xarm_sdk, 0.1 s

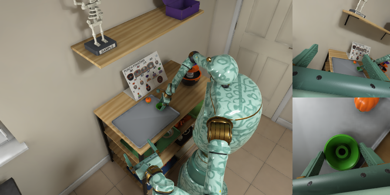R 434 -291 35, 39 13 -91, 30 -95 -1, 86. L 383 422 498, 70 -71 -7, -69 -70 17, 110. Base. Camera 182 870 1289, 22 -68 -70, -96 -27 -4
right.set_servo_cartesian([434.0, -290.6, 34.6, -179.4, -24.1, 17.5])
right.set_gripper_position(667)
left.set_servo_cartesian([382.7, 421.7, 498.4, 113.1, -79.7, 22.0])
left.set_gripper_position(850)
base.move(0.0, 0.0, 0.0)

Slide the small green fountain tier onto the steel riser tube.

right.set_servo_cartesian([434.1, -290.7, 39.0, -179.4, -24.2, 17.5])
right.set_gripper_position(632)
left.set_servo_cartesian([382.6, 421.6, 498.5, 113.1, -79.7, 22.0])
